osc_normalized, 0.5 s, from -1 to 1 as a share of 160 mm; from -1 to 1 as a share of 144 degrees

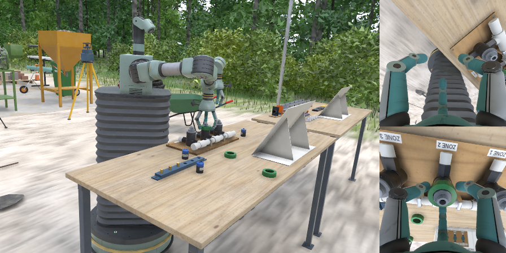R 405 -197 93, 0 0 -100, 93 38 0, 58, tips 0 -37 147, 32 19 146, -32 19 147. L 501 54 184, 0 0 -100, 54 -84 0, 70, tips 0 43 146, 37 -21 146, -37 -21 146. Base. Camera 101 -1774 484, 13 96 -24, 99 -12 6

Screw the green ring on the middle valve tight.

[-0.008, -0.002, 0.004, 0.000, 0.001, -0.065, 0.47, 0.000, 0.128, -0.049, -0.164, -0.099, -0.068, 0.156, -0.090, -0.075, 0.000, 0.000, 0.000, 0.000, 0.000, 0.000, 0.02, 0.000, 0.000, 0.000, 0.000, 0.000, 0.000, 0.000, 0.000, 0.000, 0.000, 0.000, 0.000]
